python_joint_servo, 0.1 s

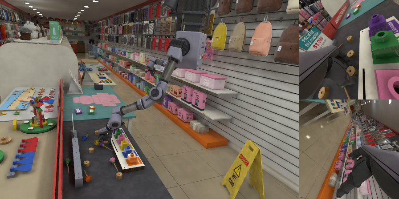R joints 40 38 49 157 69 -154, 542 -698 329, -35 -46 -82, 62 -77 16, 96, tips 15 -12 123, 26 105 124, 5 106 125, -16 106 122, -40 102 103. L joints 6 26 54 61 -35 -53, 422 466 27, 0 0 -100, -97 25 0, 33, tips 15 -22 125, 22 -69 125, 5 -70 125, -11 -40 66, -27 -37 59. Torso joints 696. Base. Camera -316 1546 745, 35 -89 -28, -92 -39 8
right.servo_j([0.689, 0.658, 0.864, 2.749, 1.197, -2.681])
right.gripper.move(0.096)
right.move_thumb(0.015, -0.012, 0.123)
right.move_index(0.026, 0.105, 0.124)
right.move_middle(0.005, 0.106, 0.125)
right.move_ring(-0.016, 0.106, 0.122)
right.move_little(-0.040, 0.102, 0.103)
left.servo_j([0.105, 0.446, 0.944, 1.066, -0.618, -0.929])
left.gripper.move(0.033)
left.move_thumb(0.015, -0.022, 0.125)
left.move_index(0.022, -0.069, 0.125)
left.move_middle(0.005, -0.070, 0.125)
left.move_ring(-0.011, -0.040, 0.066)
left.move_little(-0.027, -0.037, 0.059)
torso.move(0.696)
base.move(0.000, 0.000, 0.000)

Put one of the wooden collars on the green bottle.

right.servo_j([0.689, 0.659, 0.864, 2.750, 1.197, -2.681])
left.servo_j([0.134, 0.438, 0.883, 1.096, -0.605, -0.985])
left.gripper.move(0.025)
left.move_thumb(0.015, -0.025, 0.125)
left.move_index(0.022, -0.065, 0.125)
left.move_middle(0.005, -0.066, 0.125)
